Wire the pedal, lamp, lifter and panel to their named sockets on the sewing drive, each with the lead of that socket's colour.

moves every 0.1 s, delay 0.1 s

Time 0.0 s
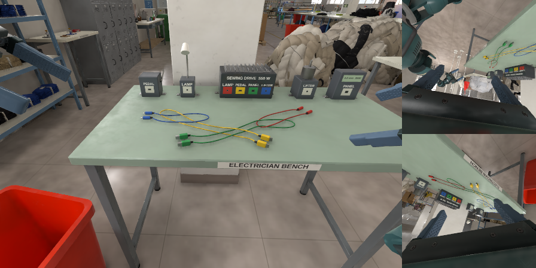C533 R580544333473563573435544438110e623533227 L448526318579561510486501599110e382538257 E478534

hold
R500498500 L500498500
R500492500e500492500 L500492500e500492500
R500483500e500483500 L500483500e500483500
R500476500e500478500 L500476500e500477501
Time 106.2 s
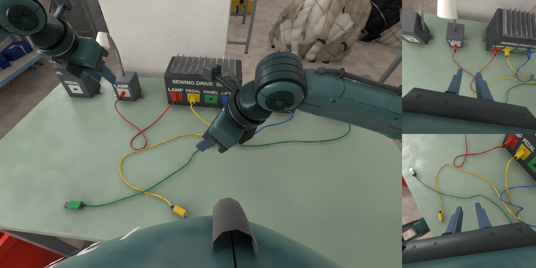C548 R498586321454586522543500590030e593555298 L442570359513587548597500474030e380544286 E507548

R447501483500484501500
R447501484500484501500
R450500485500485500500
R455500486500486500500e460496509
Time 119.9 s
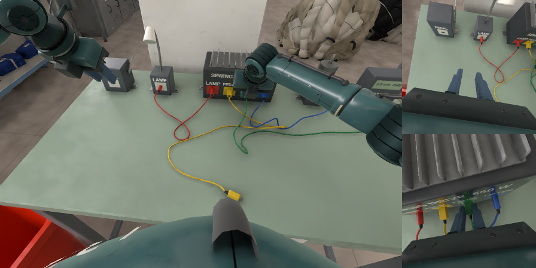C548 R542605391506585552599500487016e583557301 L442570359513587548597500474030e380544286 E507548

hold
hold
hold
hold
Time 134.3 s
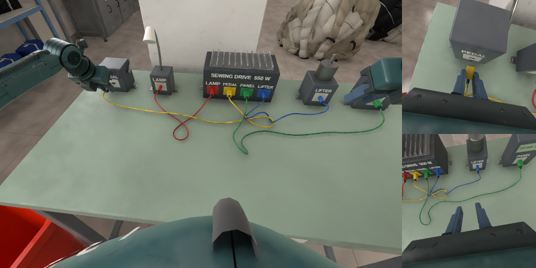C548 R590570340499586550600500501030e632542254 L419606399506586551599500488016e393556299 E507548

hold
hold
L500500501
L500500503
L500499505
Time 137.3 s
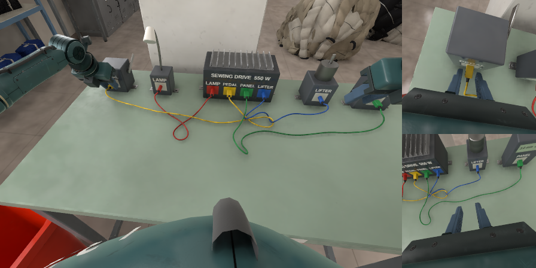C548 R590570340499586550600500501030e632542254 L420605402506586551599501487030e396556302 E507548

L499471487
L497464478
L496463470
L495466464e473483474
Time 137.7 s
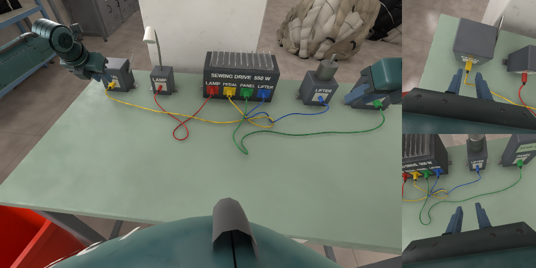C548 R590570340499586550600500501030e632542254 L419591394506586551599501487030e389552296 E507548

L495473462
L496480463
L497487468
L497492476
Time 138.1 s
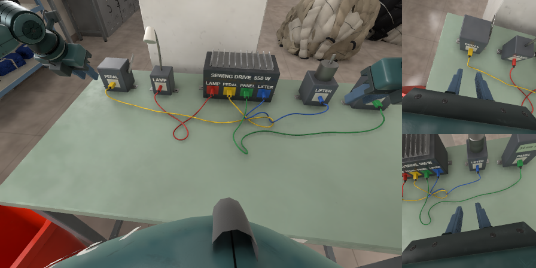C548 R590570340499586550600500501030e632542254 L417582379506586551599501487030e380547285 E507548

L498496485
hold
L500500499
hold
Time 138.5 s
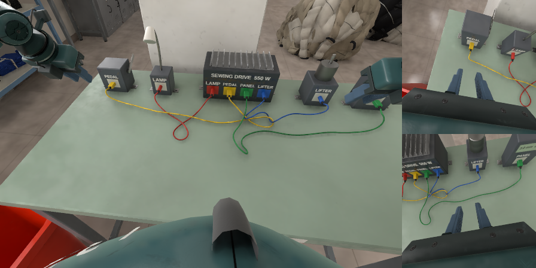C548 R590570340499586550600500501030e632542254 L416580376506586551599501487030e378546282 E507548

hold
hold
hold
hold
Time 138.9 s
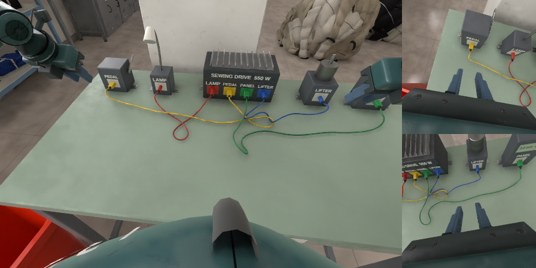C548 R590570340499586550600500501030e632542254 L416581376506586551599501487030e378546282 E507548

hold
hold
hold
hold
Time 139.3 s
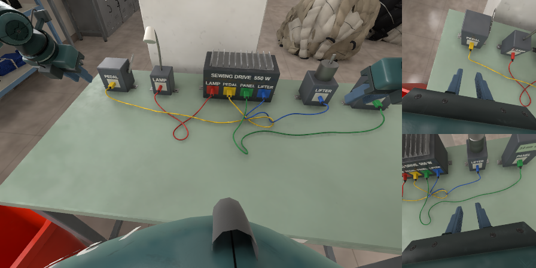C548 R590570340499586550600500501030e632542254 L416581376506586551599501487030e378546282 E507548

done
